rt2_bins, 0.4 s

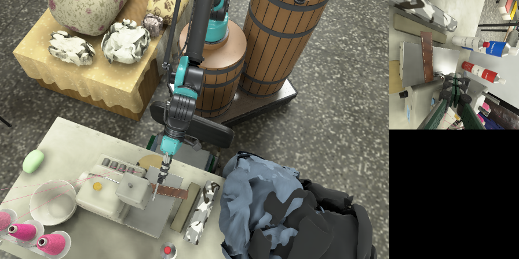R 740 654 231, 50 50 -71, 50 50 71, 0. Camera 789 942 1223, -20 -37 -91, -91 41 3

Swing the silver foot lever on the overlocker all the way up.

0 137 138 141 128 128 128 254
